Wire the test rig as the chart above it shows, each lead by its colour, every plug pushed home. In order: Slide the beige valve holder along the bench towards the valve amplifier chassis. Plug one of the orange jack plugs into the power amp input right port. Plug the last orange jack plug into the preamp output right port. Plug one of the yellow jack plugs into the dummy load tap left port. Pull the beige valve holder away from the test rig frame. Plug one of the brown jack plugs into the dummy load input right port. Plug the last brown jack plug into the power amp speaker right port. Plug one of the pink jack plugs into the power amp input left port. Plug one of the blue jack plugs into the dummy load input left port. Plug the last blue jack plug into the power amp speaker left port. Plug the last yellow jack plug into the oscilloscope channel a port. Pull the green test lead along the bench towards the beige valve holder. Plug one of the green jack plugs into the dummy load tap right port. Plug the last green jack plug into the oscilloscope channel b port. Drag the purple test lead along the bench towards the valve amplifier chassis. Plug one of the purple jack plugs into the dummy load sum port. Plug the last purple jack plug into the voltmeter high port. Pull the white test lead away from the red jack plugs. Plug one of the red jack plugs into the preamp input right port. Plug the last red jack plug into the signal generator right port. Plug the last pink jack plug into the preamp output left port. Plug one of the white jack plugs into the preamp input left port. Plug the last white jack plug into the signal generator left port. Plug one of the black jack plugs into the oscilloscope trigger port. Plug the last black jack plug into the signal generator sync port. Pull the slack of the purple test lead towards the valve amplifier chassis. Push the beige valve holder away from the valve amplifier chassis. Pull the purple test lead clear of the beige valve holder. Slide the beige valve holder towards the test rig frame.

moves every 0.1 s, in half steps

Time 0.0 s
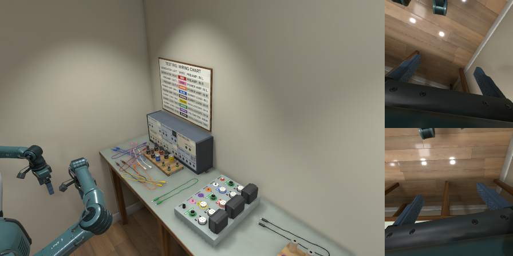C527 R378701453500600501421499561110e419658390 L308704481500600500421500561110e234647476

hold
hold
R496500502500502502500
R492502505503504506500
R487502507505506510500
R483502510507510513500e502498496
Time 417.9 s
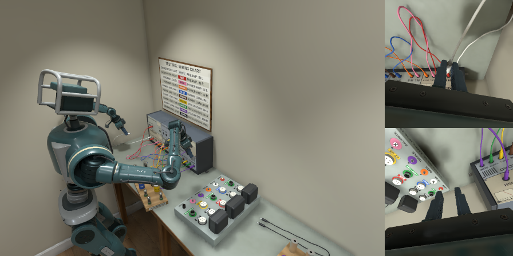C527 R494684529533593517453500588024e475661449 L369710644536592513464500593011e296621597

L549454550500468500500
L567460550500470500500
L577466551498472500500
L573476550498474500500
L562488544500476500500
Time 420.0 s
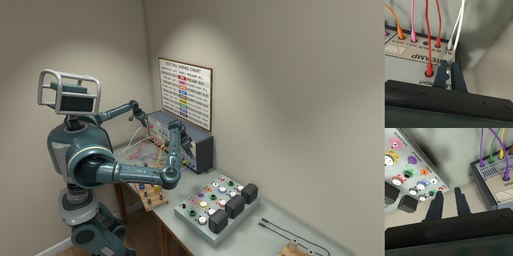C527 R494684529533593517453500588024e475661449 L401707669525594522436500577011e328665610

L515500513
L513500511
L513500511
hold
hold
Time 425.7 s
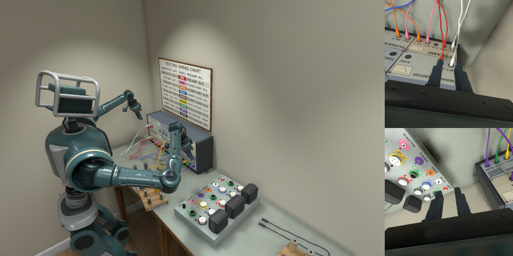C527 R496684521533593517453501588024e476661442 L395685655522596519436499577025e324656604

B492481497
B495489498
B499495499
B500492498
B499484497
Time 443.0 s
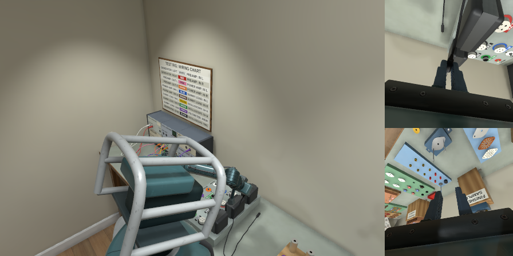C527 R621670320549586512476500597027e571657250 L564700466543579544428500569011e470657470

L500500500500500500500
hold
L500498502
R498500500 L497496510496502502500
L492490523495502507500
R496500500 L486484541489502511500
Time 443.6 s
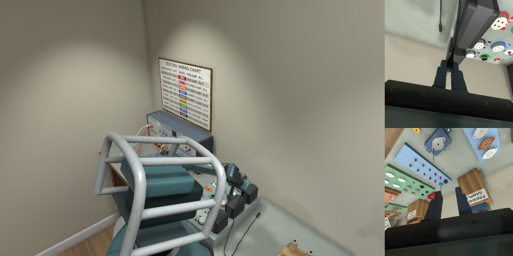C527 R621670320549586512476500597027e571657250 L562698470540582541429500570011e468654470

R496500502 L481478556485502513500
R494498503 L478474566483502516500
R494498503 L476472568484504518500
R494500503 L476472564484504518500
R494500505 L477476560483502516500
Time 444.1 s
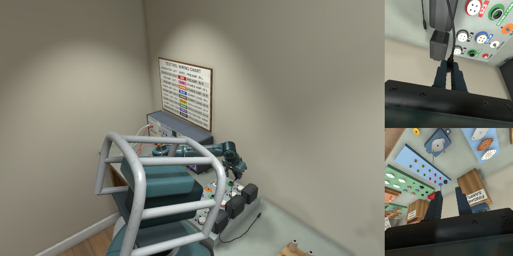C527 R619669320549586512476500597027e571657250 L556691488528592526431500572011e466648471

L484484546489502513500
L491490529493502509500
L495494513
hold
R498500500
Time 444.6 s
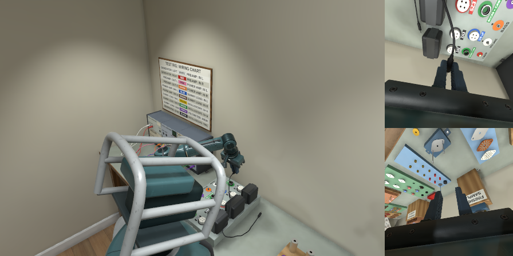C527 R619669321549586512476500597027e571657250 L554689493523595521432500573011e468650471

hold
R500500500
hold
L507500493500502500500 B500502502
L517500484 B500504506
L526502478500504500500 B500507510
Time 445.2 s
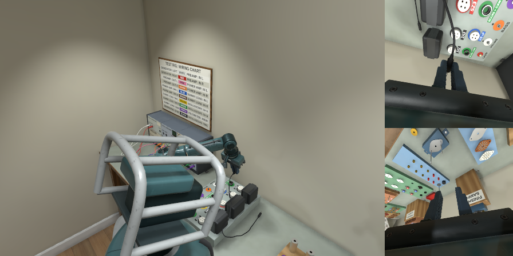C527 R619669323549586513475500597027e572657252 L555689493523595521432500573011e469651471

L533502469500506500500 B499509513
L540502460498508500500 B499511516
L546502456500508500500 B499512518
L552502453500508500500 B499513520
L554502449500508500500 B499514521
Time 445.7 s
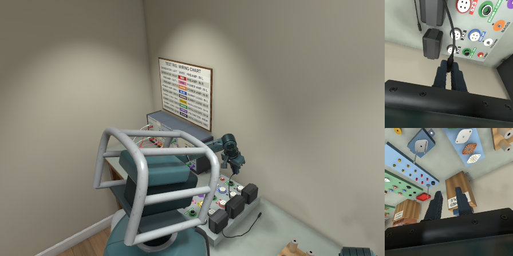C527 R617669339548587516468500595027e575657264 L555689493523595521432500574011e470659476

L552500449500508500500 B499514521
L550500451498508500500 B500514520
L546502456498506500500e545510492 B500512518
L539502462500506500500 B499510515
L531500469 B499508512
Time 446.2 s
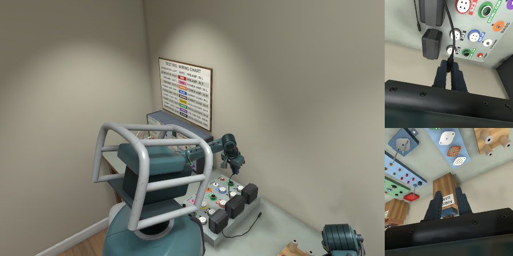C527 R614669355546587519462500592027e578657278 L555689493523595521432500573011e471663480

L522498478500504500500 B500507509
L513500489 B500504506
L506500495
L507498491500502500500 B500502503
L516498482 B501504506
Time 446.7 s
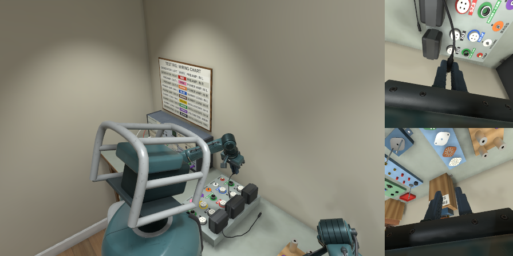C527 R613669359546586520460500592027e578657282 L555689493523595521432500573011e471664481

L524502476500504500500 B501507510
L531504469500506500500 B501509514
L538502458500508500500 B501512517
L544500454500508500500 B501513519
L548500451500508500500 B501514520
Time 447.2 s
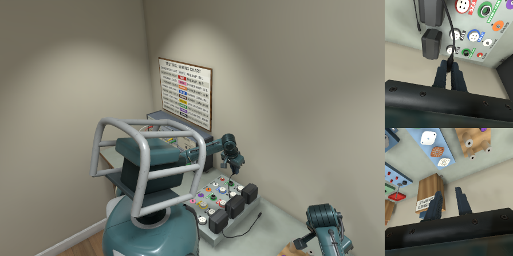C527 R610669374545587523455500589027e580657294 L554689493523595521432500573011e472666484

R500500500 L546502450500508500500 B502514521
L548500449500508498500 B502514521
L546500452498508500500 B501513520
L542500456500506500500 B501512518
L535500461500506500500 B501510516
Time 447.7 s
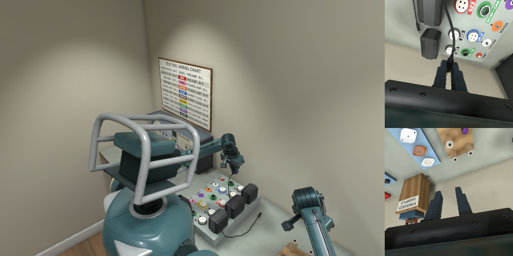C527 R606669392543586526448500585027e582657309 L554689494523595522432500573011e472668486

L527500469 B501508513
L522498478500504500500 B501506509
L513500487 B500504505
L509500489500502500500
L511500487500502500500 B500502503
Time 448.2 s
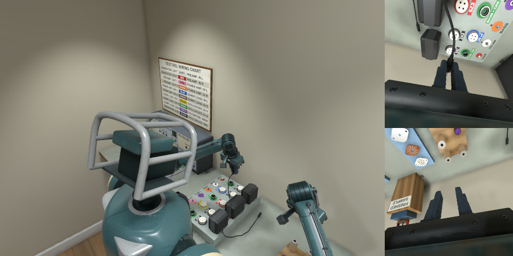C527 R604669397542586527446500584027e582657315 L554689493523595521432500573011e472668487

L518500480500504500500 B502504506
L524502474500504500500 B502507510
L529502467500506500500 B503509514
L534500457500506498500e531494487 B503511517
L540500452500508498500 B503513519
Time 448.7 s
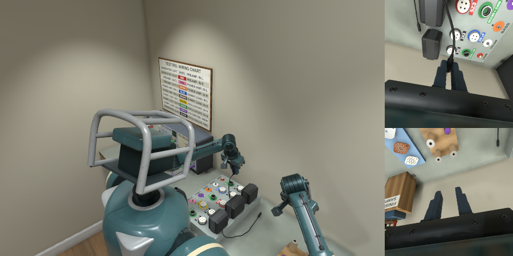C527 R601669409541586529442500581027e583657324 L555689493523595522432500573011e473667489

L543500448498508500500 B504514520
L545500446498508500500 B504514521
L545500448500508500500 B504514521
L542500450500508500500 B503513520
L536500454500508500500 B503512518
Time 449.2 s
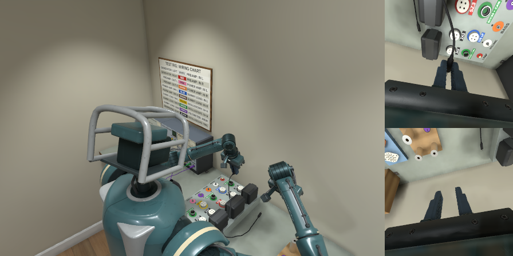C527 R594669427539587532436500576027e583657341 L554689494523595521432500573011e473667491

L533500461500506500500 B503510515
L525500470500504500500 B502508512
L518500476500504500500 B501505509
L509498487 B501503505
L504498496
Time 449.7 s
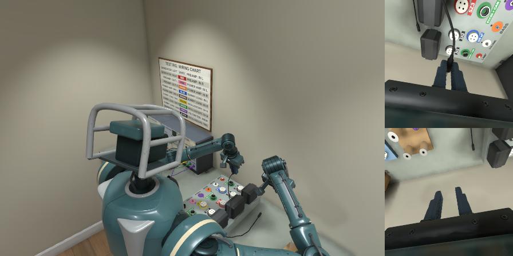C527 R591669434537586534433500574027e583657350 L554689494523595521432500573011e472666491

hold
hold
hold
hold
R499512510500498500506
R500526524498498502521
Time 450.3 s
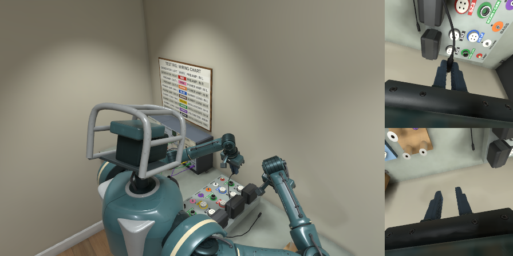C527 R591670435537586534432500574029e583657350 L554689494523595521432500573011e472666491

R500546542496496504500
R499562556496494504528
R498570564496494504500
R498574566496492504526
R498576568494492505500
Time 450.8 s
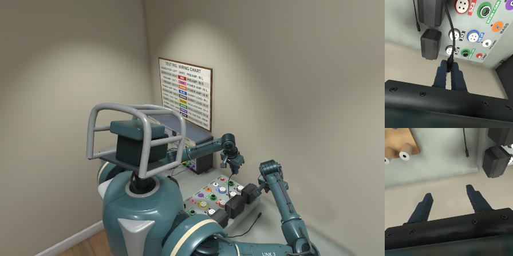C527 R591687450531589532429500570074e580664362 L554689494523595521432500573011e472666491

R498574568494492505524
R498576564496492504500
R497574558496494502513
R498574546498496502500
R499574530500496502500e482518524
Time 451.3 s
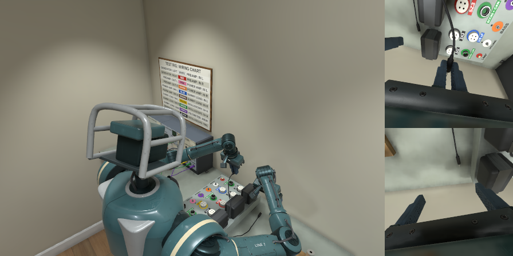C527 R590708467526592530425500566104e573670376 L554689494523595521432500573011e472666491

R501576514
R500574504500500500500
R498574500
R500566500
R502550498
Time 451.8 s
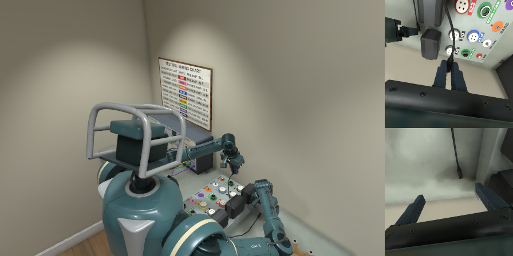C527 R590728469525592529424500565104e568677378 L554689494523595521432500573011e472666491

R500532498
R498514500
hold
hold
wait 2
R502498500
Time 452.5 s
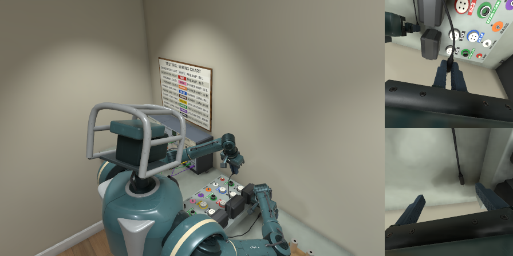C527 R590732469525592529424500565104e567678378 L554689494523595521432500573011e472666491

hold
hold
hold
R505512506500496500493
R509526513500492500481
R510538521500490500500
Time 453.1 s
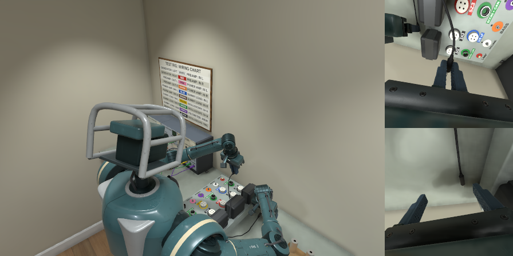C527 R591735470524592530422500563090e566679379 L554689494523595521432500573011e472666491

R512544523500490500494
R507542515500492500500
R503534508
R500524502
R502516500
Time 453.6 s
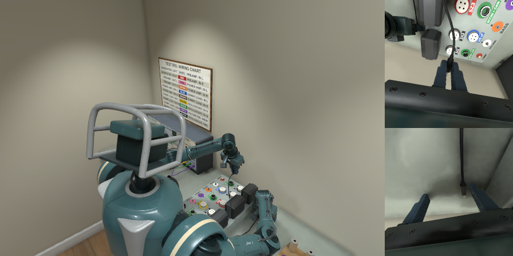C527 R593745474523592531419500559084e561680385 L554689494523595521432500573011e472666491

R500510500
hold
R500508500500500500500
R500508500500500500460
R500508500500500500460
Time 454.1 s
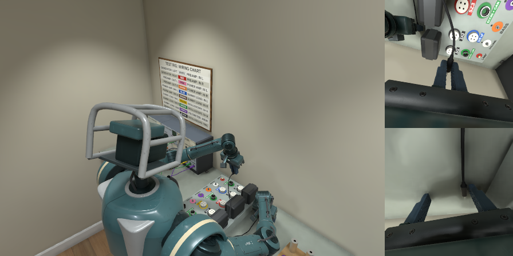C527 R593745474523592532419500558074e561681385 L554689494523595521432500573011e472666491

R500508500500500500460
R502508498500500500460
R500508498500500500460
R500508498498500500460
R500508500498500500460
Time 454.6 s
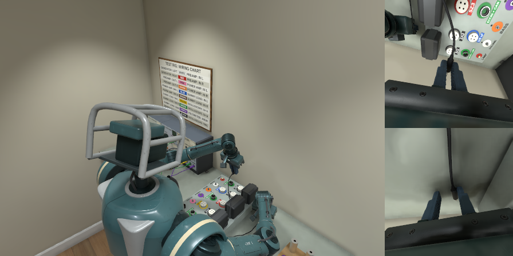C527 R593745474523592532419500558029e561681385 L554689494523595521432500573011e472666491

R504508498500500500466
hold
hold
R498508500498500500500
hold
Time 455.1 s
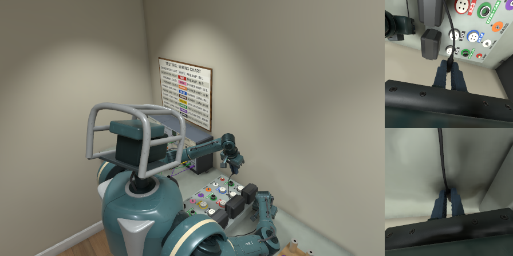C527 R593745474523592532419500558010e561681385 L554689494523595521432500573011e472666491

hold
hold
R498498498
R496486498
R496466496
R495448494e524482482
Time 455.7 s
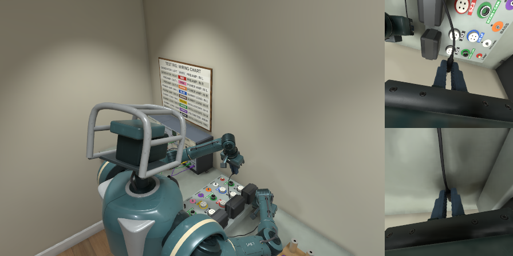C527 R593740473523592532419500558010e563680383 L554689494523595521432500573011e472666491

R497438494
R498432496
R498424498
R498420498
R500420498
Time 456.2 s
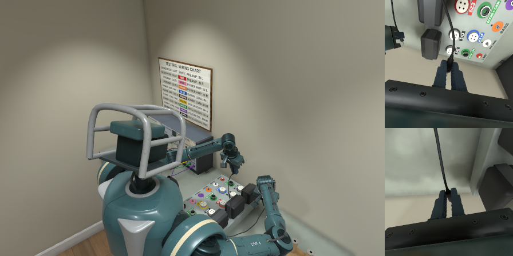C527 R592720472523592532419500558010e569673380 L554689494523595521432500573011e472666491

R501420494500502500500 L496498502
R500420482502504500500 L487490507502500498500
R499424464502506498500e525476466 L475482514504500496500
R499428446504508498500e529478449 L464476521505500493500
R500432434504510498500e529482439 L456470526507502493500
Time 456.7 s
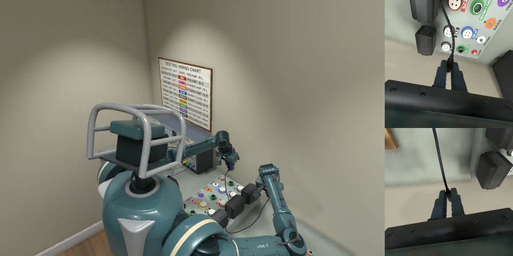C527 R592699462526591533422500562010e575667372 L548685498527593524432501573011e467666494

R499432428504512496500e526482437 L454468528507502493500
R499430428504512496500 L454468528507500493500
R499432428504510498500 L452466529509500493500e444482529
R499430428504510498500 L452466527509500491500e439470532
R500432430504512496500 L454468526507500491500e446482523
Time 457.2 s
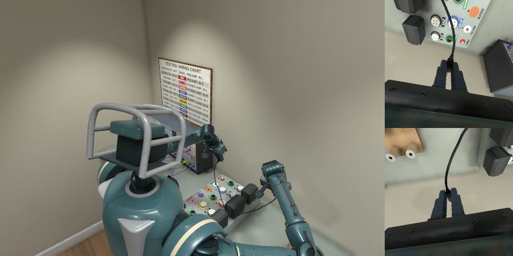C527 R592679442533588534429500570010e581661356 L535676505534589531432500574011e452663502

R500440436504512496500 L460472524505502493500
R501456450502508498500 L470478519504502496500
R501470468502504498500 L479486512504500498500
R501486486 L491494507
R502496496500502500500 L498498502
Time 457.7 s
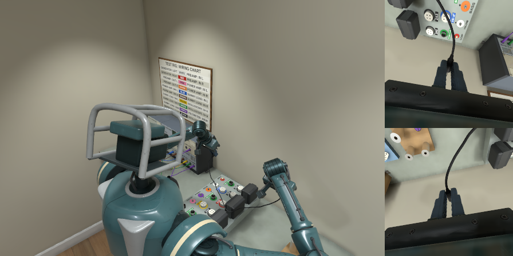C527 R592670432537586534433500574010e583657347 L529671509537587534433500574011e444662504

hold
hold
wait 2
R500490500 L500488500
R500476500 L500474500
R500458500 L500458500e505462508
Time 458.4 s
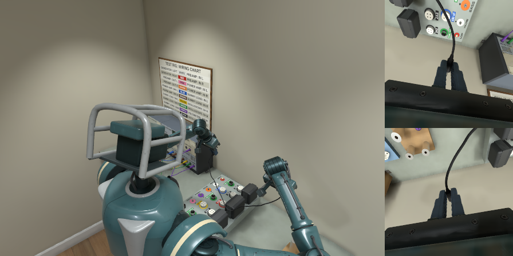C527 R592668432537586534433500574010e583656348 L529669509537587534433500574011e445660505

R500448500e505464512 L500448498e497444512
R500456500e505460506 L500454500e495452511
R500468500e504470502 L500470500e500468504
R500484500e502484500 L500484500e498486502
hold
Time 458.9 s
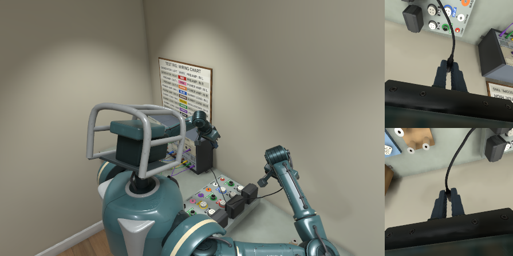C527 R592658432537587534433500574010e584648350 L529659509537587534433500574011e445650506

hold
hold
R500500500
hold
B499503500
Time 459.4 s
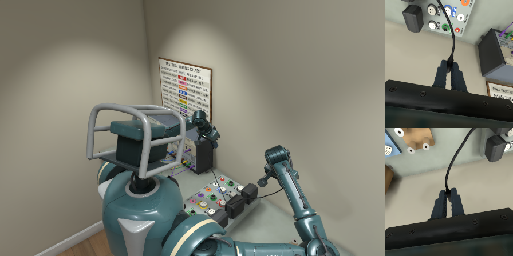C527 R592658432537587534433500574010e584648350 L529659509537587534433499574011e445650506

B498508500
B498512501
B497515501
B496518501
B496522501
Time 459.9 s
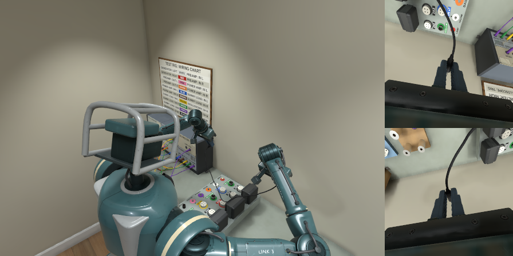C527 R586658437537587534433500574010e578648354 L523659513536587534433499574011e439650510

B495525501
B494528501
B494530501
B494532501
B493534502
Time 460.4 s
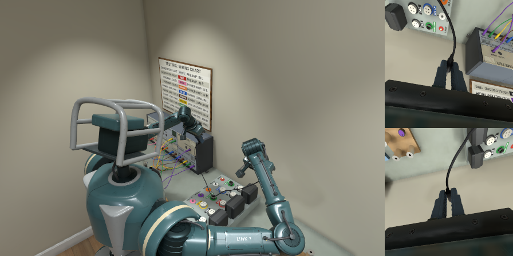C527 R573658447537586534432500574010e566648364 L509659523536587534432499574011e426650520

B492536502
B492537501
B493537501
B493537502
B492537502
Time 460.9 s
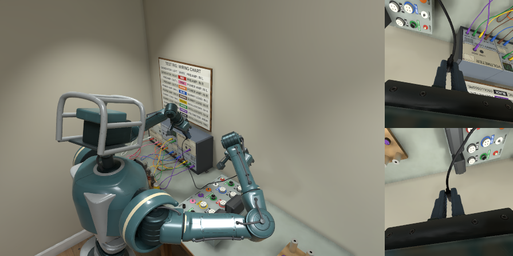C527 R556658460537587534432500573010e549648377 L491659536536587534432499573011e408650532

B492537502
B493536502
B493535501
B493534501
B493531501
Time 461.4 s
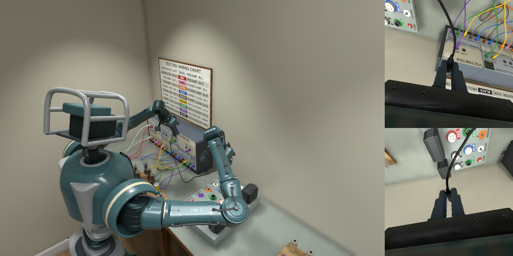C527 R539658472537587534432500573010e533648390 L474659548536587534431500573011e391650544

B494529502
B495526501
B495523501
B496520501
B497517501
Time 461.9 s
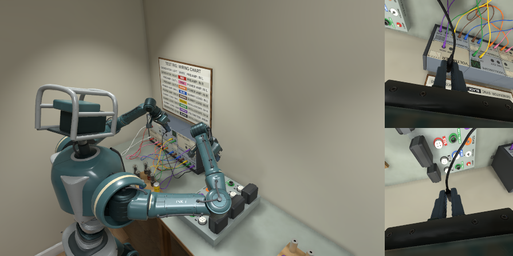C527 R526658481537586534431500573010e521648399 L462659556536587535431500572011e379650552

B497513500
B498509500
B499506501
hold
B500506500
